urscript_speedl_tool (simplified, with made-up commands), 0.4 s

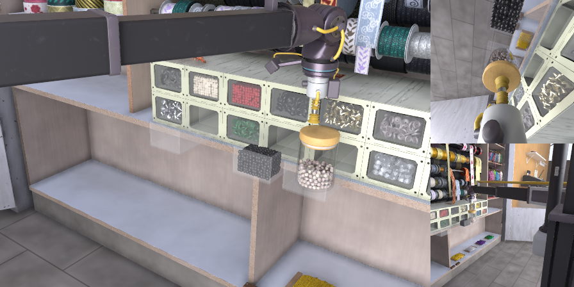R 202 329 878, 0 100 0, 13 0 99, 40. Camera 1041, 0 40 92, 100 -1 0

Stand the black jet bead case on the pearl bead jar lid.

speedl(in_tool([0.194, 0.068, 0.010, 0.00, 0.00, 0.00]), a=5)
rq_move(0)
